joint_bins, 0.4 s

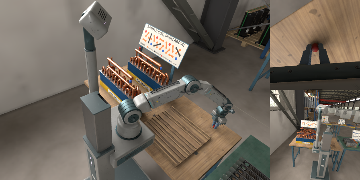R joints 17 67 -12 62 14 53 -8, 668 -255 5, -1 0 -100, -38 -93 0, 17. Torso joints 537. Base. Camera -426 -605 1097, 50 59 -64, 79 -61 6

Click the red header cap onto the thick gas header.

124 121 123 131 132 132 126 0 128 128 128 128
